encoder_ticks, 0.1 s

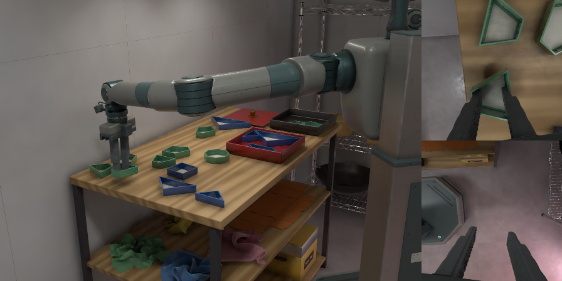R joints 125 65 -110 132 -71 89 32, 421 -318 228, 0 0 -100, 55 -84 0, 52. L joints 95 111 -101 79 -90 84 18, 221 854 51, 0 0 -100, 76 -65 0, 35. Torso joints 630. Base. Camera -1235 878 637, 92 -21 -33, -22 -97 -1
3474,2782,800,3555,1243,3064,2411,52,3124,3306,904,2949,1020,3000,2255,35,630,0,0,2048

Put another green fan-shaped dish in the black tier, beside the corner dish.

3474,2782,801,3554,1244,3065,2411,52,3128,3308,951,2953,1008,3052,2257,42,629,0,0,2048
